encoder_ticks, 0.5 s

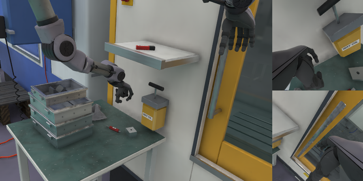R joints -43 128 135 13 -40 119, 446 -294 524, 0 0 -100, 100 0 0, 96, tips 15 -12 123, 26 105 124, 5 106 125, -16 106 122, -40 102 103. L joints 12 -7 56 -12 -31 8, 523 204 139, 0 0 -100, -100 0 0, 17, tips 16 -24 109, 23 -69 110, 5 -43 74, -11 -40 66, -27 -38 60. Torso joints 730. Base. Camera -331 -533 661, 73 57 -37, 63 -77 8
1561,3504,3590,2192,1595,3398,96,15,-12,123,26,105,124,5,106,125,-16,106,122,-40,102,103,2181,1970,2682,1910,1697,2134,17,16,-24,109,23,-69,110,5,-43,74,-11,-40,66,-27,-38,60,730,0,0,2048

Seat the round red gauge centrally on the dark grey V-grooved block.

1561,3504,3590,2192,1595,3398,96,15,-12,123,26,105,124,5,106,125,-16,106,122,-40,102,103,2181,1971,2682,1911,1697,2133,16,16,-25,109,23,-69,110,5,-43,74,-11,-40,66,-27,-38,60,730,1,-10,2051
